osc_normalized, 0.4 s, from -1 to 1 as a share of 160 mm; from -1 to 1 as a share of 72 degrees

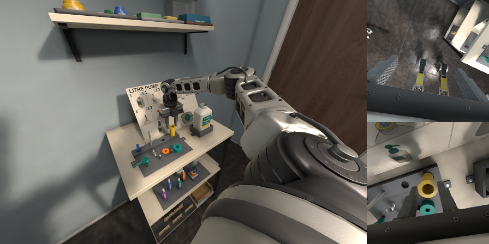R 497 -433 90, 0 0 -100, -30 -95 0, 37. L 477 139 333, 0 0 -100, 0 -100 0, 110. Base. Head -49 34. Camera 98 -67 469, 54 -63 -56, -76 -66 0

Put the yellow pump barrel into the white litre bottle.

[-0.049, -0.098, 0.492, 0.002, 0.000, -0.073, 0.42, 0.000, 0.000, 0.000, 0.000, 0.000, 0.000, -1.00, 0.000, 0.000, 0.000, 0.000, 0.000]
